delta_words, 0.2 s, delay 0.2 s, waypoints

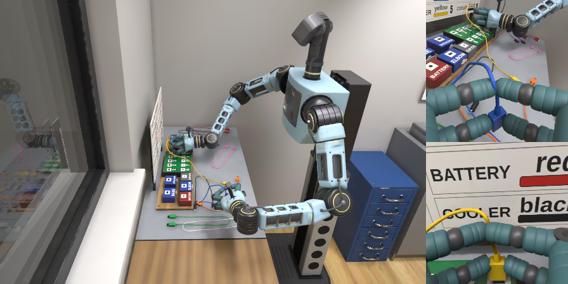R -198 767 1349, -99 10 -7, -7 4 100, 0, tips 19 -13 107, 19 -2 106, -19 13 108, -19 -12 109. L 70 717 927, -28 22 93, 90 -28 34, 0, tips 19 5 109, 19 -7 109, -19 -12 107, -19 13 108. Base. Camera 854, 2 48 88, 100 -4 0

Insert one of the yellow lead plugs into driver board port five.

R down 6 tipaway 0t500509493i500487487m500481483r500521482 L right 0 tipaway 1 ccw 1t500492494i500512491m500509494r500491494 B500500500
